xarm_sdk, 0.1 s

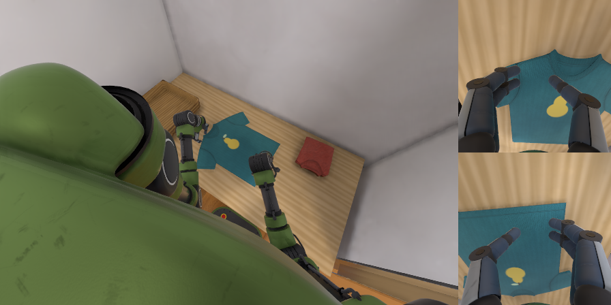R 419 63 80, 0 0 -100, -100 0 0, 45, tips 0 -32 146, 12 31 147, -12 31 147. L 420 448 81, 0 0 -100, 100 0 0, 46, tips 0 32 145, 12 -31 146, -12 -31 146. Base. Camera 85 36 857, 38 25 -89, 55 -84 0
right.set_servo_cartesian([419.2, 62.8, 80.0, -179.9, -0.2, -90.1])
right.set_gripper_position(306)
right.move_thumb(0.0, -31.8, 145.5)
right.move_index(11.5, 30.7, 146.6)
right.move_middle(-11.5, 30.7, 146.6)
left.set_servo_cartesian([419.9, 447.6, 81.2, 180.0, -0.2, 89.7])
left.set_gripper_position(308)
left.move_thumb(0.0, 31.8, 145.3)
left.move_index(11.5, -31.0, 146.5)
left.move_middle(-11.5, -31.0, 146.5)
base.move(0.0, 0.0, 0.0)

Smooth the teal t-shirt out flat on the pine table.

right.set_servo_cartesian([419.3, 63.1, 77.4, -179.9, -0.2, -90.1])
right.set_gripper_position(308)
right.move_thumb(0.0, -32.2, 145.6)
right.move_index(11.5, 30.9, 146.7)
right.move_middle(-11.5, 30.9, 146.6)
left.set_servo_cartesian([419.7, 446.6, 78.2, 180.0, -0.2, 89.7])
left.set_gripper_position(313)
left.move_thumb(0.0, 32.0, 145.3)
left.move_index(11.5, -31.5, 146.8)
left.move_middle(-11.5, -31.5, 146.8)
base.move(0.1, 0.0, 0.0)
